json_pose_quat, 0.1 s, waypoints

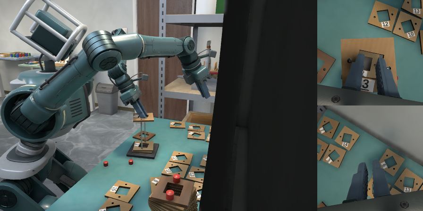R 628 -75 1055, 47 17 -86, 35 -94 1, 10. L 387 -18 953, 49 -11 -87, -23 -97 -1, 20. Base. Camera 393 -896 1281, 6 95 -31, 100 -6 1
{"right": {"position": [0.628, -0.075, 1.055], "rotation": [0.042, -0.950, -0.172, -0.257], "gripper": 0.010}, "left": {"position": [0.387, -0.018, 0.953], "rotation": [0.027, 0.959, -0.114, 0.257], "gripper": 0.020}, "base": [0.000, 0.000, 0.000]}

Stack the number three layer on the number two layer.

{"right": {"rotation": [0.046, -0.950, -0.172, -0.257]}, "left": {"position": [0.386, -0.018, 0.942], "rotation": [0.029, 0.960, -0.113, 0.253], "gripper": 0.027}}
